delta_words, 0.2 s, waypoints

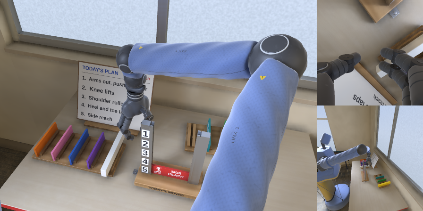R -55 784 747, 1 100 -1, -83 0 -56, 37, tips 0 -30 177, 15 29 178, -15 29 178. Camera 900, 3 65 76, 100 -5 0

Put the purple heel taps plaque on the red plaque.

R left 32 up 1 near 5 cw 9 open 1t500499500i500500500m500500500
